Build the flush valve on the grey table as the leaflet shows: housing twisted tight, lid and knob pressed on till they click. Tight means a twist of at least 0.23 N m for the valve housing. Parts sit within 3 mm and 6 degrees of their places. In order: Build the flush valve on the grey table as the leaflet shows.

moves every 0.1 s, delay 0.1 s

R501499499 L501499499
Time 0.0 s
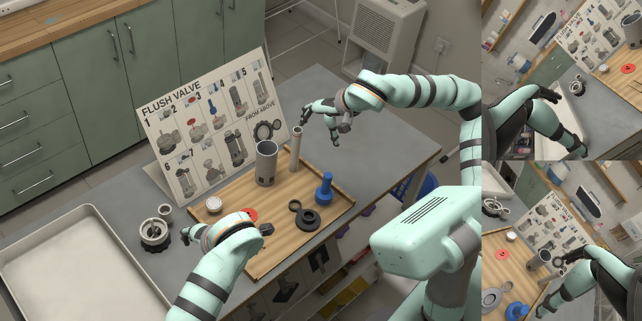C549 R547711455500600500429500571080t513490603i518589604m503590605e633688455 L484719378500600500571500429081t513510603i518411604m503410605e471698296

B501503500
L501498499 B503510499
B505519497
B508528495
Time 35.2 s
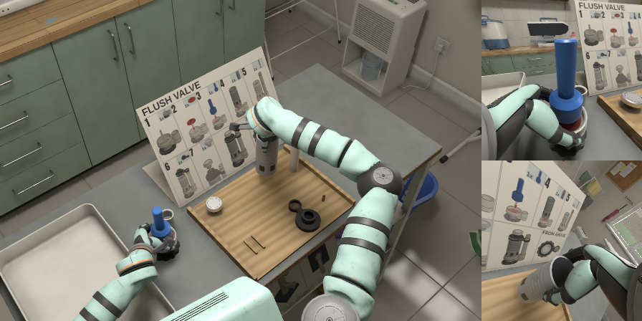C549 R518740477500600500526500597053t513507605i520573605m505573605e572701407 L451771421548573548570500429063t512498605i518423606m503423606e408753320

R488491488500496500500i499489499m500490498 Lt502473498m501509499
R481486482500493500500
R473483476500490500500 Lt502475498i499516500
R467480471500488500500t501521498 Lt502476499i499515500m500508500
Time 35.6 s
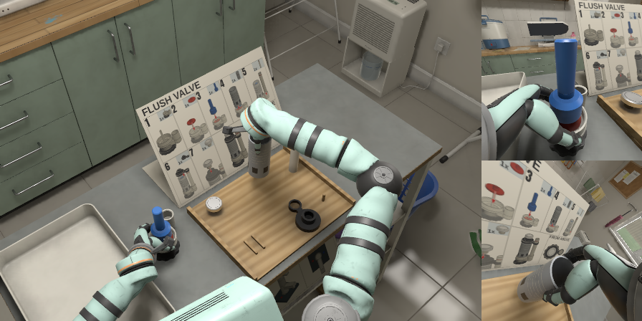C549 R510736470500600500515500599053t513507605i521573605m505573605e571699407 L451771421548573548570500429063t512498605i518423605m504423605e408753320

R464477468500487500500
R463476466499486500500t501521497 Lt501478499i499514500m500507499
R462477466499486500500t501525496i498487500m500489499
R463477467500487501500t502528494i498486499m500487498 Lt501477499
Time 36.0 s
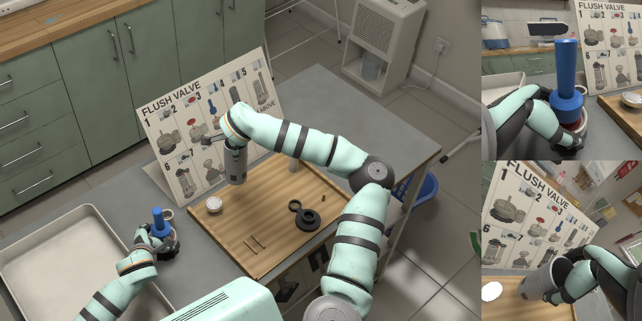C549 R493726456500600500494500600053t513507605i521573605m505573605e565695408 L451771421548573548570500429063t513498605i518423605m503423605e408753320

R463477467500487501500t502529494i498485499
R462477466500486500500
R462477466500486500500t501527495
R463476467499486501500t501525496i498486499
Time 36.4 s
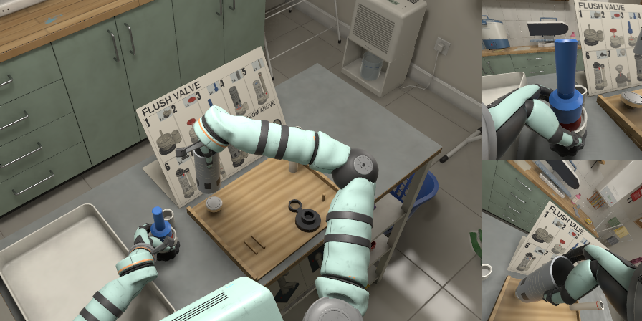C549 R476717441500600500474500596052t513508605i520573605m505573605e555691409 L451771421548573548570500429063t513498605i518423605m503423605e408753320

R463477467499486501500t501523496i498487499m501488498 Lt501478499m501507500
R463478467500486501500t501521497i499488499m501490498
R463478467500487501500t501519498i499489500
R467483470500488500500t501519498i499490500m500491499
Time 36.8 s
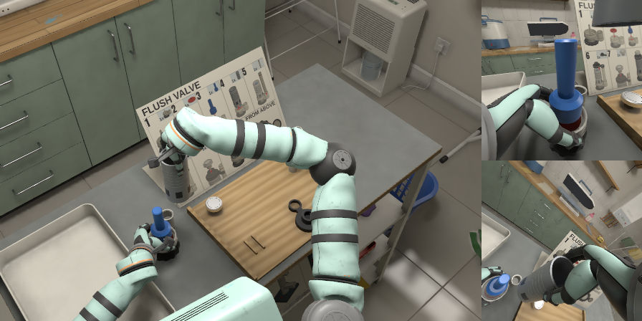C549 R458707426499600499452501588053t513507605i521573605m505573605e543686408 L451771421548573548570500429063t513498605i518423605m503423605e408753320

R473491475500490500500t501518498
R483502484500494501500t501521497
R493510493t501526496i498487499m500488498
R499508497500499501500t502528495i498485499m500486498 L501498499
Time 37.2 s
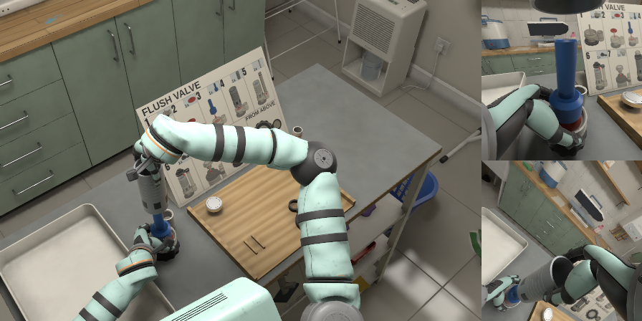C549 R451708421499600499446500584053t513507604i520573605m505573605e537685407 L451771421548573548570500429063t513498605i518423605m503423605e408753320

Rt502529495
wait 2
Rt502528495
hold
Rt502526496i498487499m501488498
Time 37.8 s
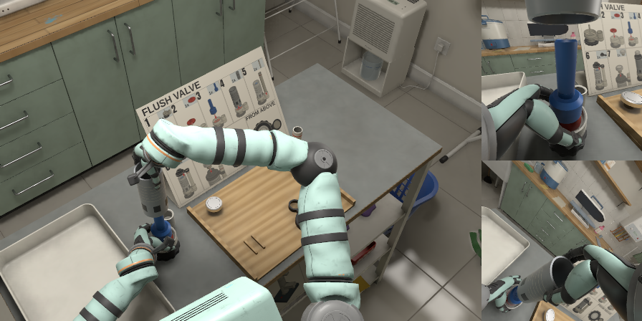C549 R452709421499600499445500584053t512507605i520573605m505572605e537686408 L451771421548573548570500429063t513498605i518423605m503423605e408753320

Rt502525496
hold
Rm501489498
R500499499
R500506499
R501516499501500499500
R501527499
R500534499 Lt502478499
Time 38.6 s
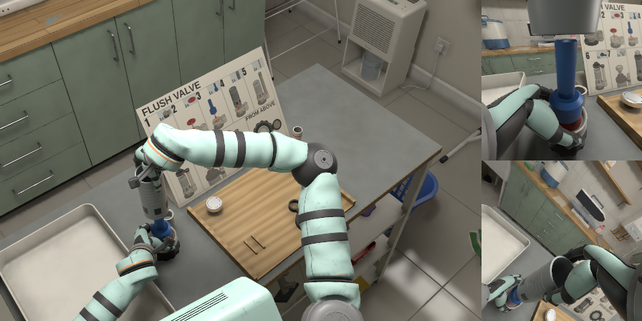C549 R452715421499600500445500584053t512507605i520573605m506572605e538689409 L451771421548573548570500429063t512498605i518423605m503423605e408753320

R500532499
R500526498
R500519498
R500515498
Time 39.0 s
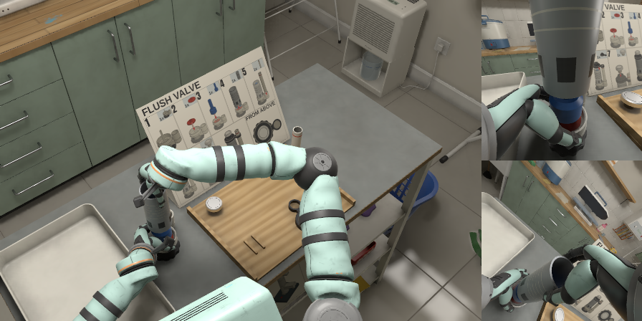C549 R452729421499600500445500584053t512507605i520573605m506572605e539695412 L451771421548573548570500429063t513498605i518423605m503423605e408753320

R501517498
R501520499
R500518499
R500513498
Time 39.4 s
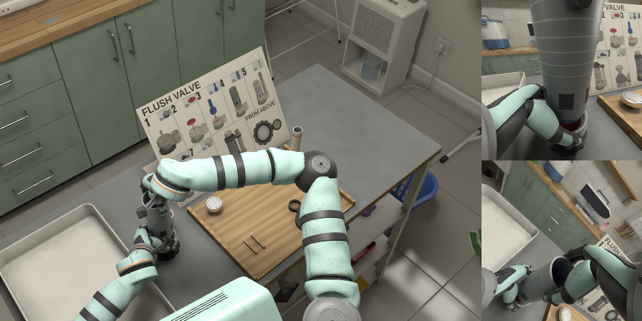C549 R452737421500600500445500584053t512507605i520573605m506572605e539699413 L451771421548573548570500429063t513498605i518423605m503423605e408753320

R500510498
R500509498
R500509498
R500509499500501500500
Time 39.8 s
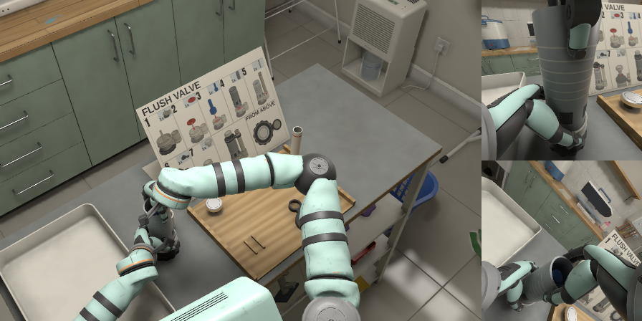C549 R452743421500600500445500584053t512507605i520573605m506572605e539702414 L451771421548573548570500429063t513498605i518423605m503423605e408753320

R500505499500506500500
R500502498500512500500
R500502499500516500500
R500502499500519499500
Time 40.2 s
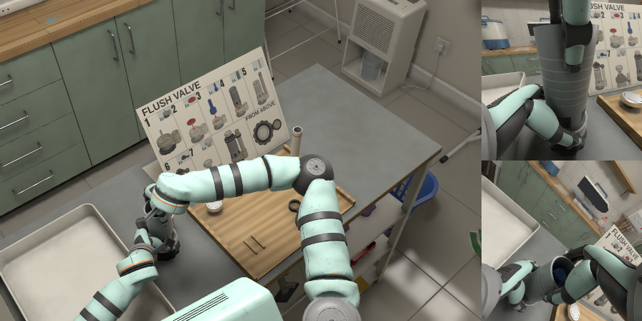C549 R452744421499600500456500590053t512507605i520573605m506573605e536700413 L451771421548573548570500429063t513498605i518423605m503423605e408753320

R500502499500520499500
R500502499500519500500
R500502499500519500500
R500502499500520499500t504525496i499488499m499489498
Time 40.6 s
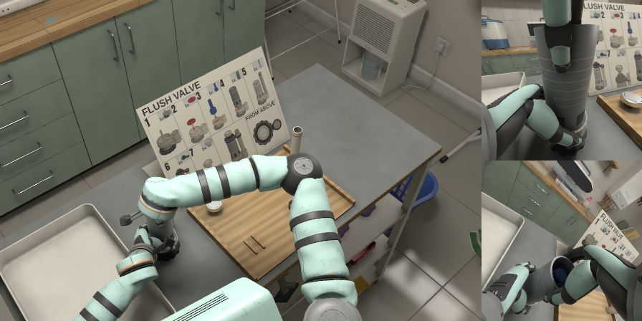C549 R452744421499600500483500599053t511507604i520573605m506573605e529697411 L451771421548573548570500429063t513498605i518423605m504423605e408753320

R500502499500520499500
R500502499500520499500e482493493
R500502499500520500500e482489490
R500501499501519500500t503524497m500490499
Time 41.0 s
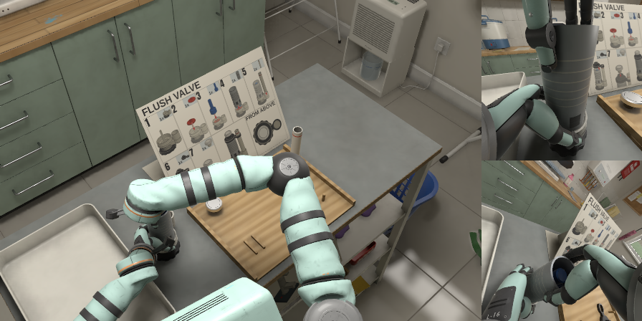C549 R451744421499600500517500599052t512507604i520572605m505572605e522693408 L451771421548573548570500429063t513498605i518423605m503423605e408752320

R501501499501519499500t503523497i498489500
R500501499500520499500t503522497
R500501499500520500500
R501501499500519500500t503523497e482497491
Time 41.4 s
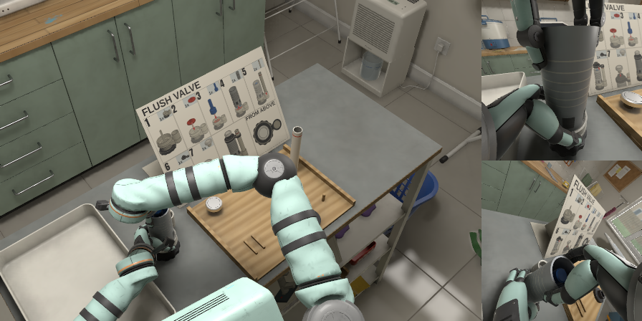C549 R451744421500600500541500591053t513507604i520573605m504573605e515691405 L451771421548573548570500429063t513498605i518423605m504423605e408752320

R501501499500519500500t503526496i499487499m501488498
R500501499500520500500i499486499
R500501499500520500500t503527495
R501501499500520500500e483499490
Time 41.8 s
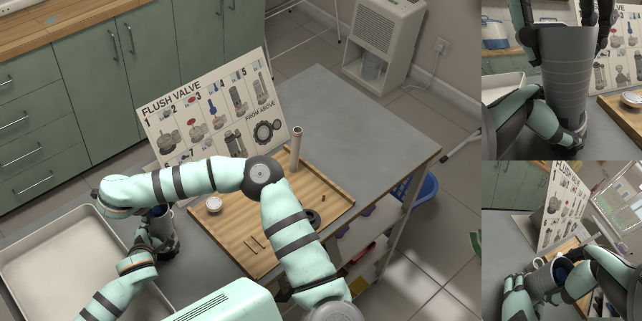C549 R451744421500600500566500575052t512507604i520573605m505573605e509690401 L451771421548573548570500429063t513498605i518423605m504423605e408753320

R501501499500520499500t505526496i498487499
R501500499500519499500
R501501499500520500500t506524496i498488499m499489498
R501501499500520500500
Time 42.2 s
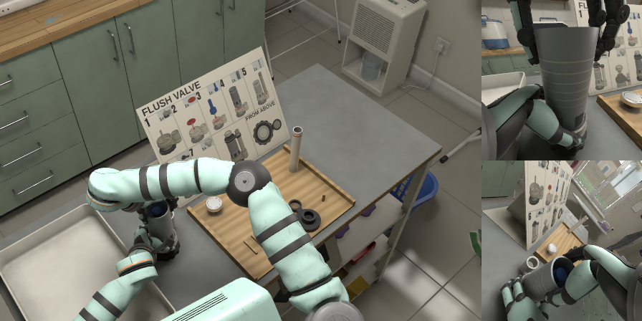C549 R451744421500600500585500553052t510507604i521572605m506572605e503689397 L451771421549573548570500429063t512498605i518423606m504423605e408753320

R501500499500518500500t507523497i498489500m499490499e485503491 Lt504478499
R501500499501514500500t508522497
R501500499501509500500t510521498i498490500
R501500499500504500500t511520498i497490499m499490499
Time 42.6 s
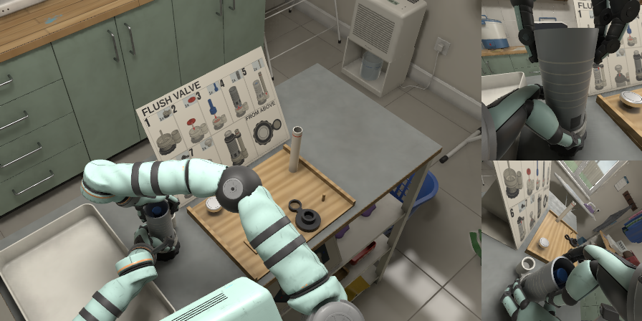C549 R451744421500600501594499533052t508507604i521572606m506573605e500689395 L451771421549573547570500428063t511498605i518423606m504423605e408753320

Rt512521498
L500498499501498500500
Lt506477499i498515500m499508499
Rt514521498
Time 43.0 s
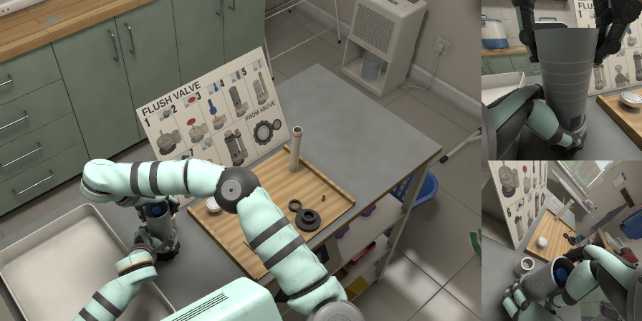C549 R451744421500600501594500533052t508507604i521572605m506573605e500689395 L451771421549573548570500428063t511498605i518423606m503423605e408753320

Rt511516499i498493500m499493499
Rt504505500i499497500m500497500
Rt500499500i500501500m500501500
R501500499t500499500i500501500m500501500 Lt507477499
Rt500498500i500502500m500502500
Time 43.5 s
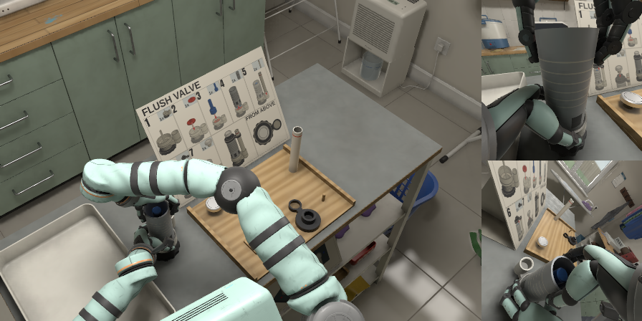C549 R451745421500600501595500532056t507505604i521574605m506574605e500690395 L451771421549573548570500429063t514498605i517423606m503423605e408753320

Rt500498500i500502500m500503500
Rt501494500i500506500m500506500 Lt502478499m501507500
Rt503491500i500507500m500507500
Rt504494500i499505500m500504500 Lt499478499m501506500
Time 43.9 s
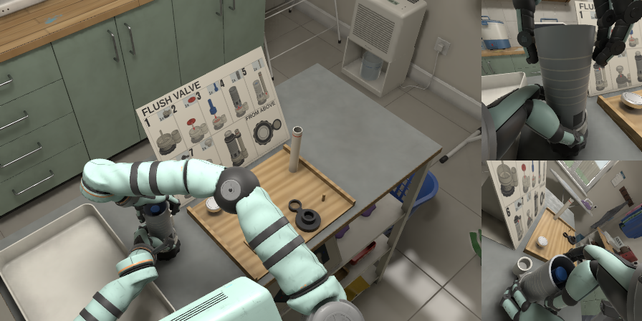C549 R451745421500600501595500531066t508500604i521579605m506579605e500690395 L451771421548573549571500429063t516498605i517423605m503424605e408753320

Rt504497500
R501497499
R501490499
R501481499
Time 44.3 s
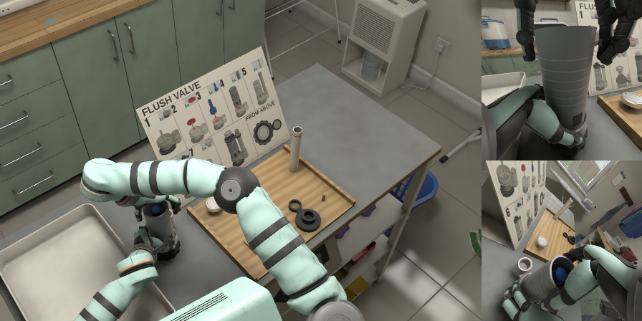C549 R451743421500600500595500531071t512497604i520581605m506581605e500689394 L451771421548573549571500429063t515498605i517423605m503423605e408753320

R503471500
R508464504t501505501i500497500m500497500 Lt499478499m501507500
R522470513500499500500t501510501i500492500m500492500
R535481524500498500500t500513500i500488500m500488500
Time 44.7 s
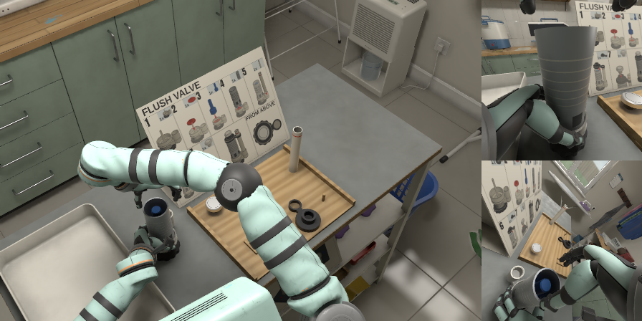C549 R456730424500600500595500532064t513501605i520578605m506578605e504680392 L451771421548573549571500429063t513498605i517423605m503423605e408753320

R542491530500497500500t500511500i500488500m500488500
R545496532t500501500i500499500m500499500 Lt501476499i500516500m501508499
R546496532500498499500t501510499i500495500m499494499e536501517
R545496531500497499500t500503500i500497500m500497500
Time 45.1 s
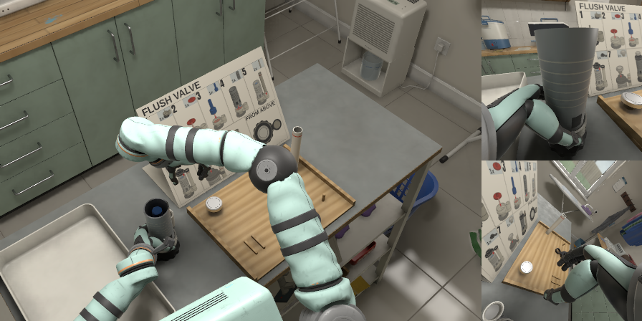C549 R475728439500600500594500535047t513510605i520569606m506569605e521678399 L451771421548573548571500429063t512498605i518423606m503423605e408753320

R544497531501497500500 Lt502475499i499517500m501509500
R544496531501498500500t500508499i500495499m500495499 Lt502474498i499518500
R544496531500498499500t500499500i500499500m499500500 Lt502473498
R545496531500497499500t500499500i500501500m500501500 Lm501509499
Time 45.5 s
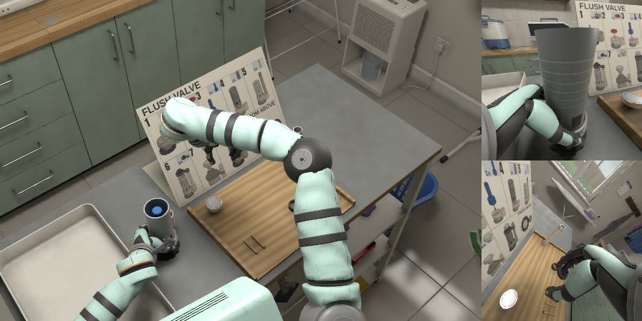C549 R495727453500600500592500539034t513517604i520564605m505563605e536678403 L451771421548573548571500429063t512498605i518423606m503423606e408753320

R545496531501497500500
R544496532501498500500t500498500
R544496532500498499500
R544496531500497499500
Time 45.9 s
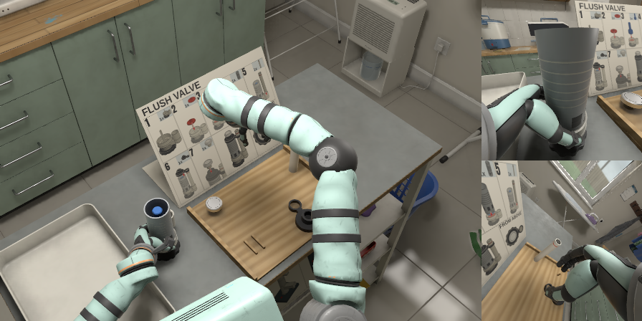C549 R515726468500600499590500543040t513513604i520566605m506566605e547680405 L451771421548573548571500429063t512498605i518423606m504423605e408753320

R543496530501497500500
R543497530501498500500
R539501528501498500500
R532505523501498500500
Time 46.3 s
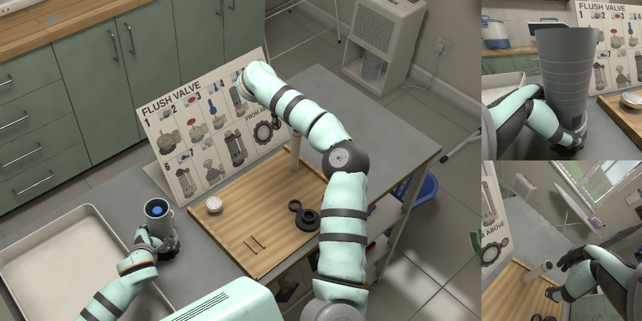C549 R534726482500600499589501546040t513513604i520566605m506566605e552685406 L451771421548573548571500429063t512498605i518423606m504423605e408753320

R519510513
R508512504
R501507499
R499501498
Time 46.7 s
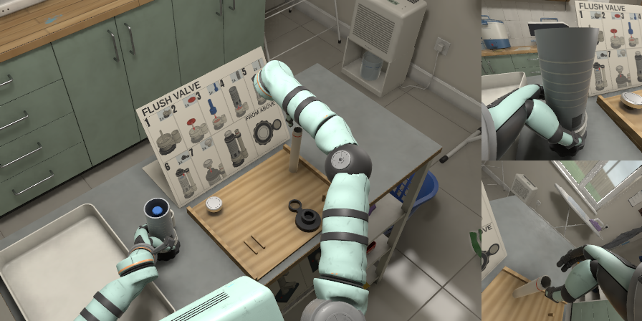C549 R539731486500600499588500547040t513513604i520566605m506566605e554688408 L451771421548573548571500429063t513498605i518423606m504423605e408753320

hold
hold
hold
R500505498
R499513498
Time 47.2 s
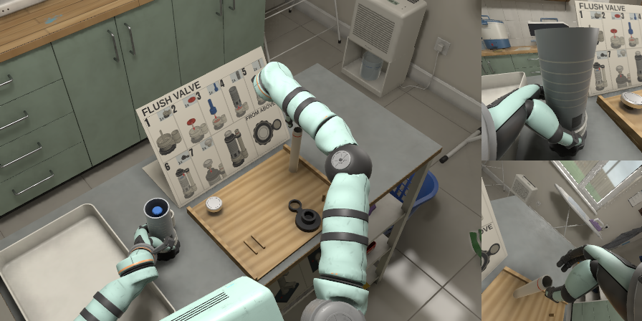C549 R539733486500600500588500547040t513513604i520566605m506566605e554689408 L451771421548573548571500429063t513498605i518423606m504423605e408753320

R499517497
R500518497 Lt503472497m500509499
R500515498
R500512498
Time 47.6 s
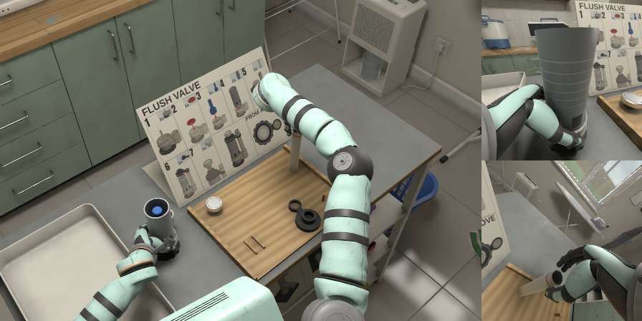C549 R539741486500600500588500547040t513513604i520566605m506566605e556692409 L451771421548573548571500429062t513498605i518423606m503423605e408753320

R500505498
Lt502474498
R500498497 Lt502475499i499517500
Rt500506500i500495500m500495500 Lt502476499i499516500m501508500
R500498498t500511500i500489500m500489500
